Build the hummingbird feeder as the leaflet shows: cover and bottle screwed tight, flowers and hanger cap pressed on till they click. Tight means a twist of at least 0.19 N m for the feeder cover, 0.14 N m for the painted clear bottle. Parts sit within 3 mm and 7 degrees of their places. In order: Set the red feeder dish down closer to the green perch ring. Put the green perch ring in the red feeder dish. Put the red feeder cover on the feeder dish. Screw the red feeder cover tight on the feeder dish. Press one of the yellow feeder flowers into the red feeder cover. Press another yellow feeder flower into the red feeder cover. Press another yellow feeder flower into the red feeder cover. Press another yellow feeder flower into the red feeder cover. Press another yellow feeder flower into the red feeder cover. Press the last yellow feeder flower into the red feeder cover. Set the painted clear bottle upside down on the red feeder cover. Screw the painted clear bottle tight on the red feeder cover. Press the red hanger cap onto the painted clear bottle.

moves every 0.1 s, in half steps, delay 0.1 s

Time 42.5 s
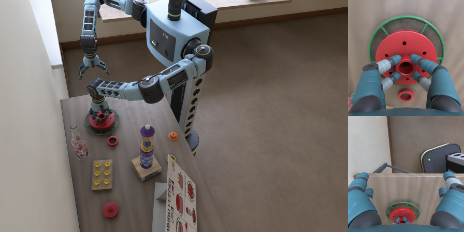C551 R411762535500600500593500537112t519422624i519578624m481578624r481422623e415678605 L431779470500600500586501550015t521515628i519483629m481484629r481517629e497694444

L502498501
Lt499483492i500529484m500528485r500470484
Lt499492497i500514495m500513495r500486495
Lt500501500i500499500m500499500r500501500
Lt500502500i500498500m500498500r500502500
Lt500504500i500496500m500496500r500504500
L503500499t499508501i500493501m500493501r500507501
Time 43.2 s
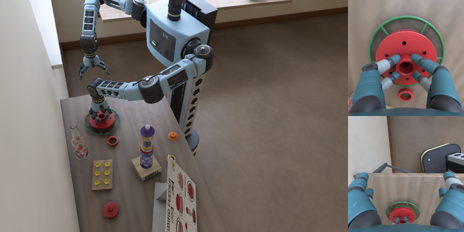C551 R411762535500600500593500537112t519422624i519578624m481578624r481422623e415678605 L431778470500600500586500551020t521517629i519481630m481482629r481519630e497694444

Lt499510502i500491501m500490501r500509501
Lt498509502m500491502r500506501
Lt499504501i500496501m500495501
Lm500499501
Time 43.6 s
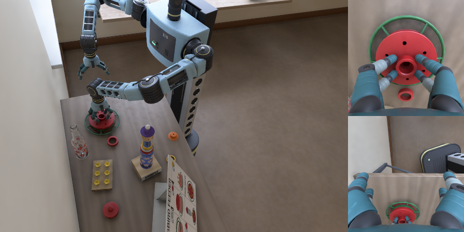C551 R411762535500600500593500537112t519422624i519578624m481578624r481422623e415678605 L431778470500600500586500550037t520527630i519473631m481473630r481527630e497694444

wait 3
Rt500502501i500498501m500498501r500502501
Rt500507504i500493504m500494504r500506504
Rt500510506i500490506m500490506r500510506
Rt500510506i500490506m500490506r500510506
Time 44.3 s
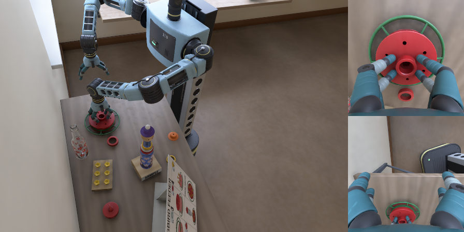C551 R411762535500600500593500537112t519426626i519575626m481575626r481425625e415678605 L431778470500600500586500550040t519528631i519472631m481472631r481528631e497694444

Rr500507505
hold
Ri500498501m500498501
hold
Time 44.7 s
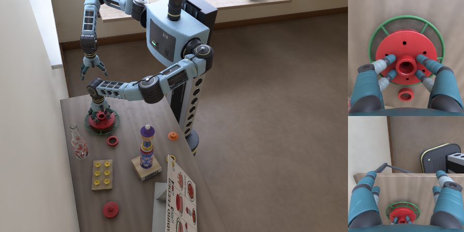C551 R411762535500600500593500537112t519434631i519567630m481567631r481433631e415678605 L431778470500600500586500550040t519528631i519472631m481472631r481528631e497694444

R503498495t500509500i500490500m500491500r500509500 L503492499
R507498479t500512500i500487500m500487500r500513499 L504472500
R510500465t500512500i500488500m500488500r500511499 L507446499500496500500t499509501i500492500m500491500r500509501
R512500458t500511500i500488500m500488500r500510499 L515414494500484500500t499516501i500484500m500484500r500516501
R510498462t500512500i500488500m500488500r500512500 L528392486500468500500t500514500r500515500
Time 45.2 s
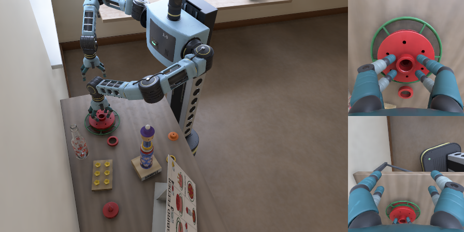C551 R412762532500600500593500537094t519445631i519555631m481556631r481444631e414677602 L431775470500600500586501551043t519530631i519471631m481471631r481529631e498692442

Rt500511500i500488500m500488500r500512500 L548380476500440500500
R506498489t500511500i500488500m500488500r500512500 L565378470501418498500
Rt500511500i500488500m500488500r500512500 L576378466501404498500t500501500
Rt500512500i500488500m500488500r500512500 L578378466501400498500
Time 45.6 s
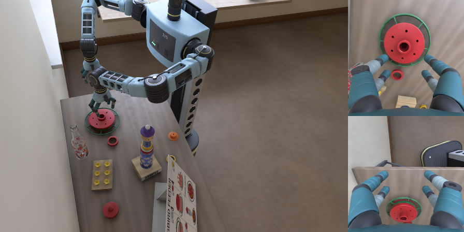C551 R412762527500600500593500537067t519459631i519542631m481542631r481457631e412677597 L437756467499600500568501574071t519544631i519457631m481457631r481543631e504681433

Rt500512500i500488500m500488500r500512500 L579380464501398498500
Rt500505500i500494500m500494500r500511500 L579380464502398496500
Rt500505500i500495500m500495500r500505500 L579380464502398496500e579438468
Rt500502500i500499500m500498500r500501500 L579380464502398496500
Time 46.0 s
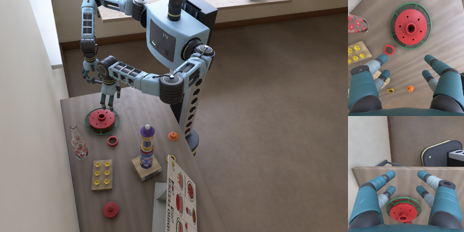C551 R413763527500600500593500537041t519472631i519530631m481530631r481470631e412677597 L450735461498600500514501599072t519544631i519456631m481456631r481544631e518670424

Rt500507498i500492498m500491498r500506498 L581380465502398496500
Rt500502500i500498500m500498500r500502500 L581380465502398496500
Rt500499500i500498500m500499500 L579380464502400496500
L578382463499402497500
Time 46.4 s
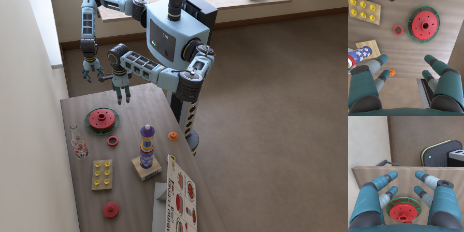C551 R413763527500600500593500537032t519477630i519525630m481524631r481475630e412677597 L464714455498600500456499590072t519544631i519456631m481456631r481544631e533661420

L574388465499406497500e571460503
L567402471500416496500e562464507
L553422479502434496500
L537446486502454496500
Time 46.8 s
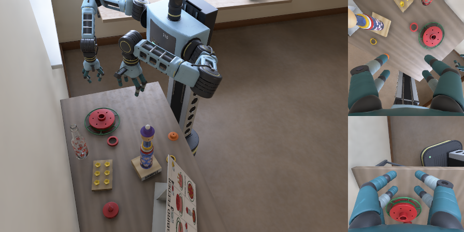C551 R413763527500600500593500537035t519474631i519525631m481526631r481474631e412677597 L476695449498600500415499552072t519544631i519456631m481456631r481544631e546654419

L520470493501474498500
L509488496
hold
hold
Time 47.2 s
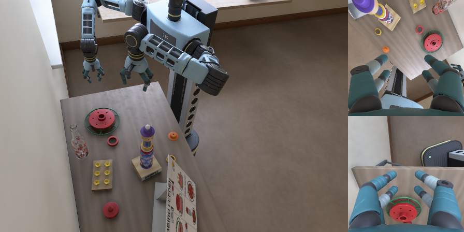C551 R413762527500600500593500537035t519474631i519525631m481526631r481474631e412677597 L481688447499600500406499534072t519544631i519456631m481456631r481544631e550652420

R502498501
hold
hold
hold
L501500503
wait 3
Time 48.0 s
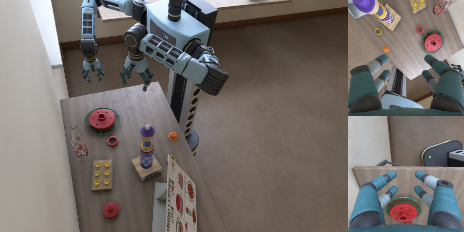C551 R413762527500600500593500537035t519474631i519525631m481526631r481474631e412677597 L481688447500600500406499533072t519544631i519456631m481456631r481544631e550652420

hold
B500503499
B502509497
B503517494
L507500495500500500500 B505526492
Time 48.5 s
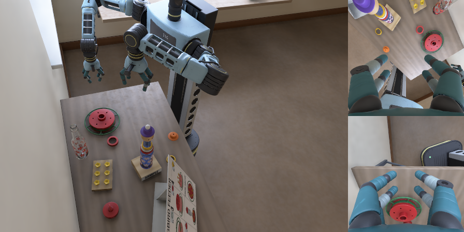C551 R413763527500600500593500537035t519474631i519525631m481526631r481474631e413677597 L481688447500600500406500534072t519544631i519456631m481456631r481544631e550652419

B507534489
B509542487
B509549485
B510555483
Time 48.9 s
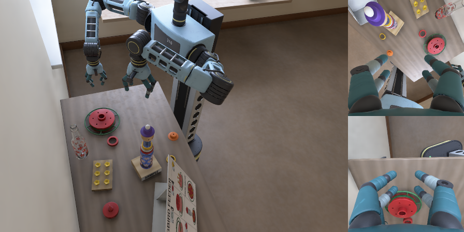C551 R419762518500600500594500534035t519474631i519525631m481526631r481474631e420677588 L485688436500600500407500536072t519544631i519456631m481456631r481544631e553652406

B512560481
B514565479
L501500498 B514569478
B515571477
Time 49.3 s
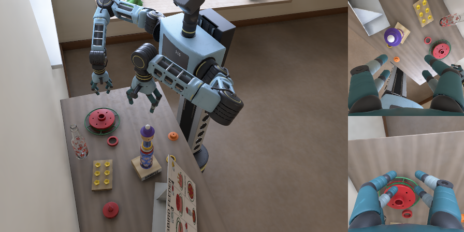C551 R430762502500600500596500529035t519474631i519525631m481526631r481474631e435677572 L491688416500600500409500541072t519544631i519456631m481456631r481544631e558652384

B515573477
B515574477
B515574477
B515572477
